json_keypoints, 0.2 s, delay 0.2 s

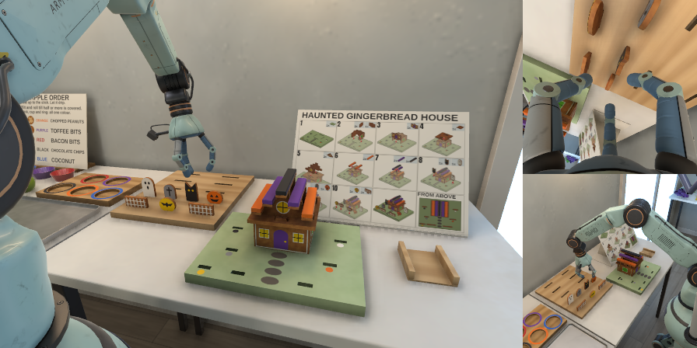R 534 95 118, -13 -22 -97, 99 -12 -10, 57, tips 0 -37 146, 32 18 147, -31 18 146. Base. Camera -130 -293 373, 90 27 -34, 28 -96 -2
{"arm": {"points": [549.2, 121.3, 233.9, 496.1, 99.4, 121.7, 572.1, 90.3, 113.9], "thumb": [0.0, -36.8, 146.4], "index": [31.7, 18.1, 146.6], "middle": [-31.2, 18.1, 146.4]}, "base": [0.0, 0.0, 0.000]}

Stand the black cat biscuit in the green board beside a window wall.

{"arm": {"points": [555.5, 146.5, 218.0, 504.9, 117.6, 106.2, 581.5, 117.3, 98.2], "thumb": [0.0, -37.5, 146.3], "index": [31.7, 17.9, 146.3], "middle": [-30.9, 17.9, 146.1]}}
